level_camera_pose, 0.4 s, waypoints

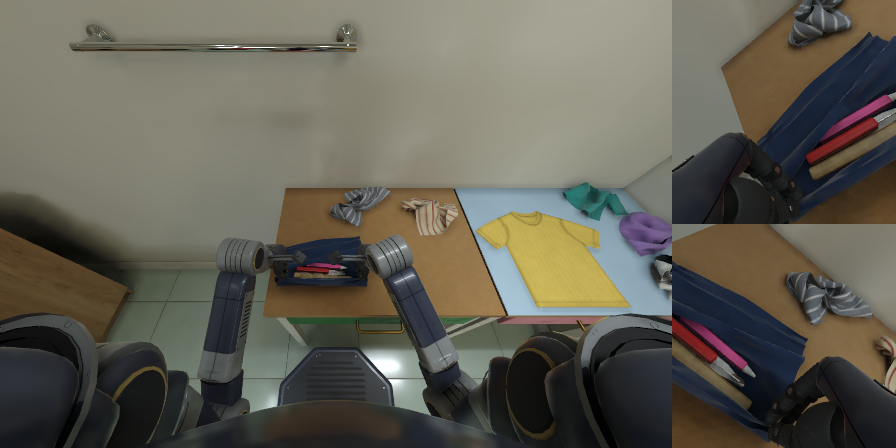R 77 605 254, -3 97 -24, -1 24 97, 0, tips 15 39 125, 25 49 125, 6 50 126, -10 43 56, -22 42 51. L -154 605 255, 4 97 -24, 0 -24 -97, 0, tips 15 -39 125, 25 -48 125, 6 -51 126, -10 -43 56, -22 -42 51. Base. Head 0 54. Camera 1447, 0 81 58, 100 0 0
R519651314497597476499524597000t500500500i500500500m500500500r500500500l500500500 L462651314504597476500476403000t500500500i500500500m500500500r500500500l500500500 B500500500 E500500

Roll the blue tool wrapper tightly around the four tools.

R519651314497597474499526597000t501512496i498495498m499495497l501499500 L462651314504597474500474403000t501486495i498505498m499506497 E499500
